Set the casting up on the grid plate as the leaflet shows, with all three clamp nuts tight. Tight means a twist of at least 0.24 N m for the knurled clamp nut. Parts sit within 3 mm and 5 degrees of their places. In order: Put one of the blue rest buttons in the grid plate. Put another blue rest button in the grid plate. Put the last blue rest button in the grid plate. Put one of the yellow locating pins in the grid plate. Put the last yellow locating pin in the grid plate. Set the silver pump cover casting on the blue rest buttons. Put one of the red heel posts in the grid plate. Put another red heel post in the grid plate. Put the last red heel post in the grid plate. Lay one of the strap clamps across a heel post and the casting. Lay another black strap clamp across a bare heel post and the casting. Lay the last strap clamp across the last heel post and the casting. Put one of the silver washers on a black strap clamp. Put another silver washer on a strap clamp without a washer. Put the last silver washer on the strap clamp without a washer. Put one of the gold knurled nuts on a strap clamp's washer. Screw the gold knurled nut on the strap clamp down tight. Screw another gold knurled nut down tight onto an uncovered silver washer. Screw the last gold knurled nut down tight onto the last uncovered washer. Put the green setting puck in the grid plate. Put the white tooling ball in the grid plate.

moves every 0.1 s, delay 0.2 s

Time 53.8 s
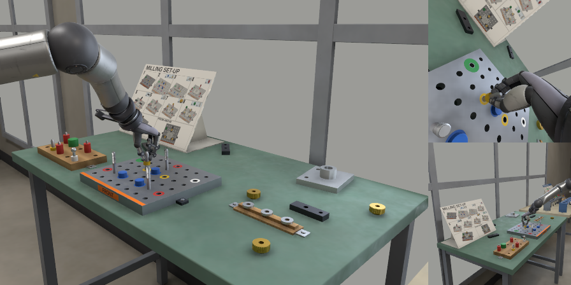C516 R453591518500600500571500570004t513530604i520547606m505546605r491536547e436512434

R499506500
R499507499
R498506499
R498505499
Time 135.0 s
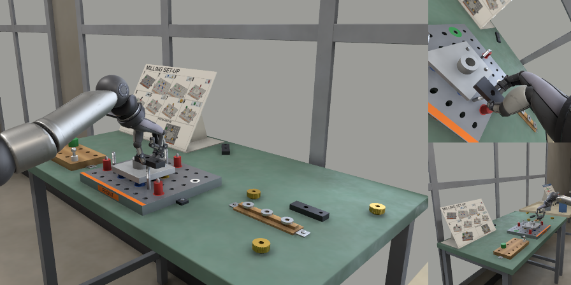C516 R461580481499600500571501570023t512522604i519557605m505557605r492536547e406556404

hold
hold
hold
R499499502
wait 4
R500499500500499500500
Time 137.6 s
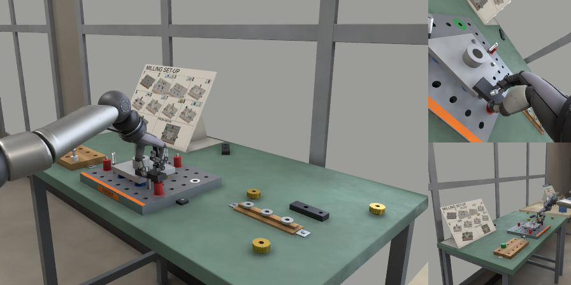C516 R461589481499600500570501571023t512522604i520558606m505558606r492536547e404558403

hold
hold
Rt503516495
hold
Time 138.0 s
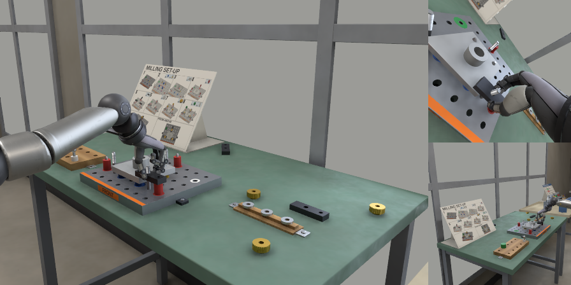C516 R461590481499600500570501571023t512522604i520557605m505558606r492536547e404557403

hold
R499501501t501510498i499495499m500494498
Rt500502500i500499500m500499500
Rt500499500i500501500m500501500
Rt500498500i500503500m500503500
Rt500497500i500504500m500504500
Rt500495500i500505500m500505500r500499501
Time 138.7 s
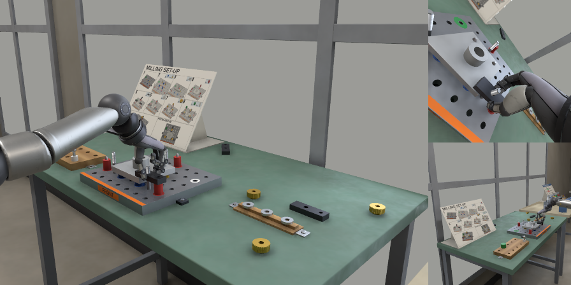C516 R461590481499600500570501571026t512520605i520559606m505559606r492536547e404557403

Ri500503500m500503500r500499504
Rr500498505
Rt501499500r500498505
Rr500499505
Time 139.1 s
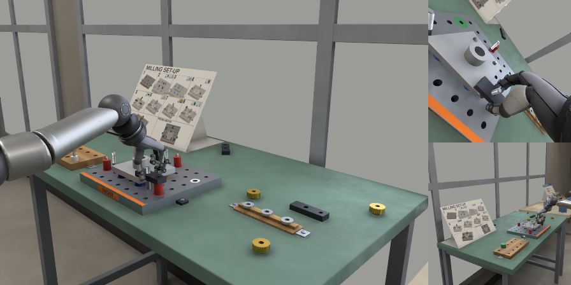C516 R461590481499600500570501571035t512516604i520563606m505564606r492535549e404557403

hold
hold
R500490501
R500479501
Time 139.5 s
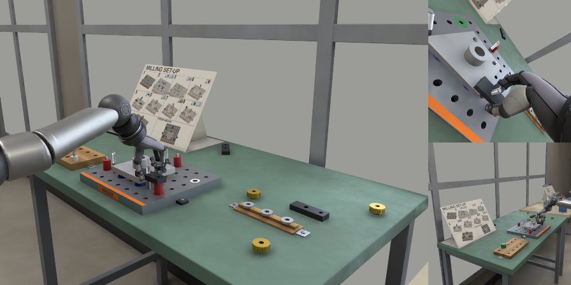C516 R461590481499600500570501571035t513515604i520563606m505564606r492533555e404557403

R500464501
R499453500
R499447501e512490505
R499447501500500499500e513490507
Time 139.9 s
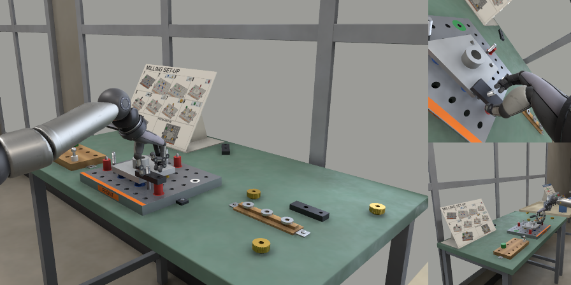C516 R461584481499600500570501571035t513515604i520563606m505564606r492533555e406555403

R499454501
R499465501
R499478500
hold
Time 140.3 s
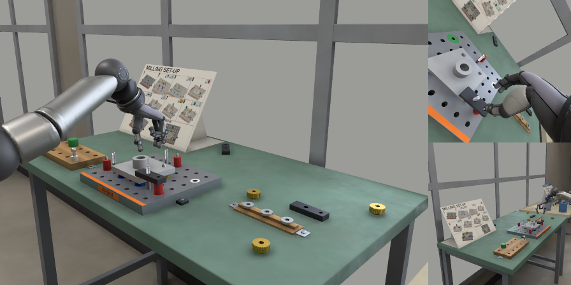C516 R461568481500600500570500571036t513515604i520563606m505564606r492533555e410552405

hold
hold
R499499501
hold
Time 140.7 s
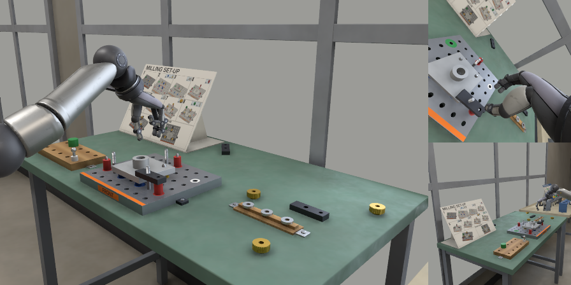C516 R461564481500600500570500571036t513515604i520563606m505564606r492533555e411551405

hold
R501499502500500499500
R504498505502502497500
R510497510505504495500
R515494516508507491500
R521491523512509488500e505495502
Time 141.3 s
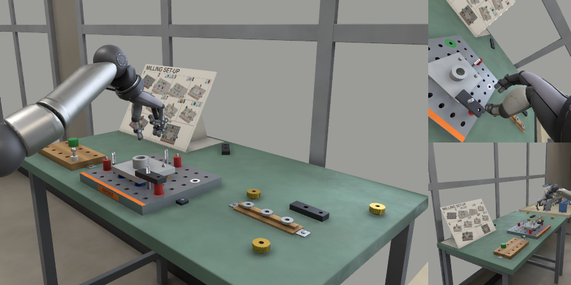C516 R462564482502600501571498571036t513515604i520563606m505564606r492533555e411551405

R524487529515510484500e506493502
R526483535519508482500e507491502
R524477542523505479500e508491504
R518473548527500478500e508491504
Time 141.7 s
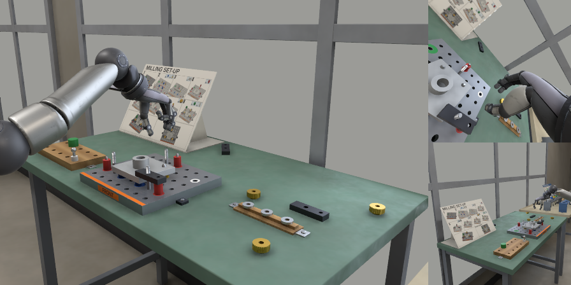C516 R469561489515598512576481562036t513515604i520563606m505564606r492533555e413549406

R508469555530494477500e509490505
R495468560530486478500e511487507
R481468564529477479500e513484509
R467470566524468480500e517478514
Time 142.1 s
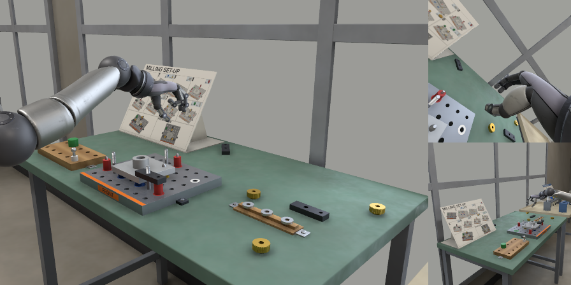C516 R476553504537585538568448552036t513515604i520563606m505564606r492533555e416545408

R457473567516459480500e521469518
R451477566506453479500e526459527
R447484562497449479500e528450535
R445494554489448480500e525446542
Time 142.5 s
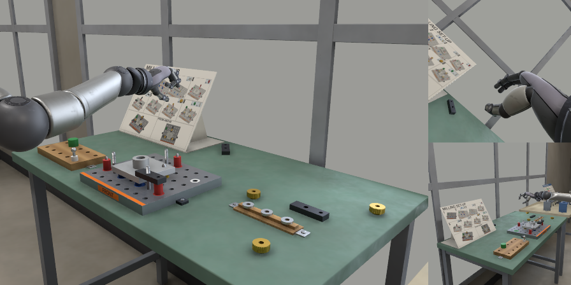C516 R467542525535564569536423553036t513515604i520563606m505564606r492533555e422536413

R443506544481448482500e522444548
R445517531474450484500
R450525517469454485500
R459528505465459487500e505453550
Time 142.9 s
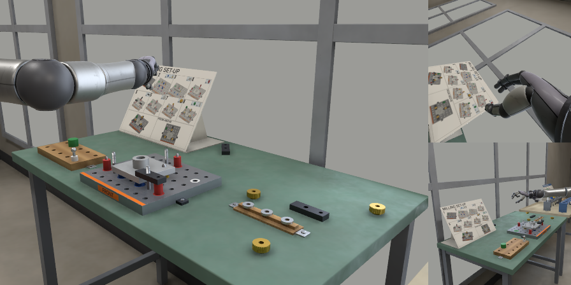C516 R450541543509567574485428567036t513515604i520563606m505564606r492533555e430520427

R468528495463464488500e501460548
R477525488463470489500e498465546
R484521484465476489500e495469541
R491515483468481490500e494475536
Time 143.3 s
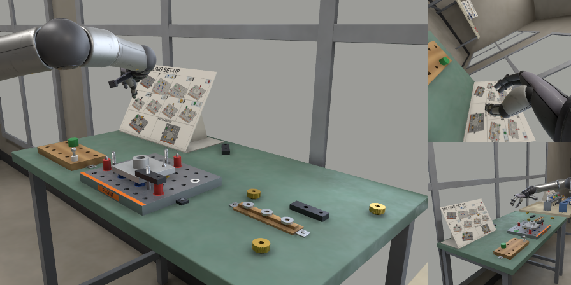C516 R437550544493589545445459573036t513515604i520563606m505564606r492533555e431506442

R495510484472486491500e493480530
R498506486478490493500
R499503490484494495500
R499501494490496497500
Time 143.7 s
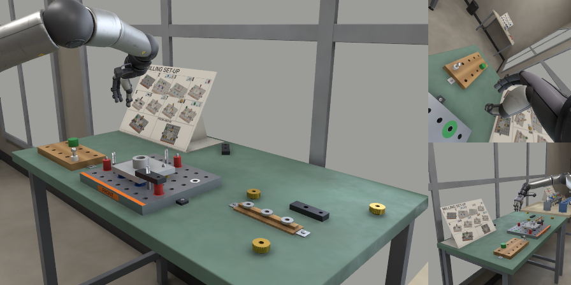C516 R434556538496599511428489568036t513515604i520563606m505564606r492533555e430499452

R499500497495498498500
hold
hold
hold
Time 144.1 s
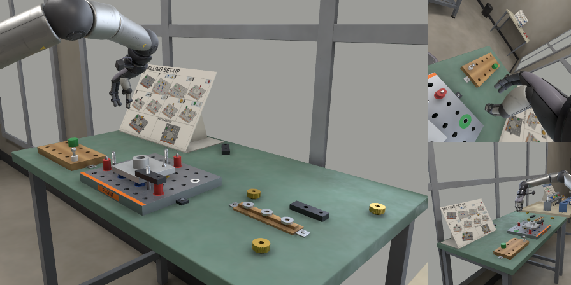C516 R434556535500600500424500565036t513515604i520563606m505564606r492533555e429497455

hold
hold
hold
R499499499
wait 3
R498499500
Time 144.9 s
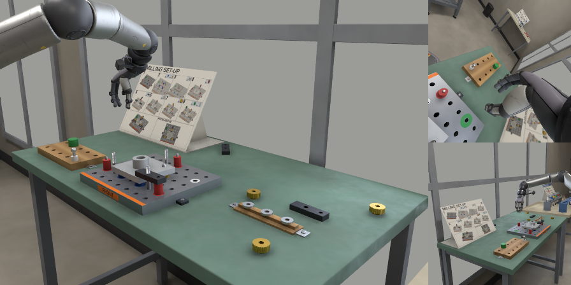C516 R434556535500600500424500565036t513515604i520563606m505564606r492533555e429497455

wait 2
R497506503503497497500t500499500i500501500
R495514506507494494500
R493525510511490491500
R492530513514488490500
R493529512514488490500
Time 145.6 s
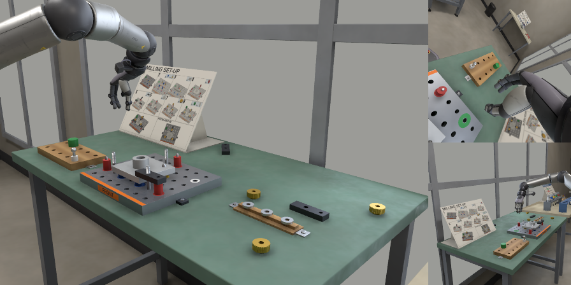C516 R433560537504600505421500562037t513515604i520564606m505564606r492533555e429498454

R494524510512490492500
R496515506508494495500
hold
hold
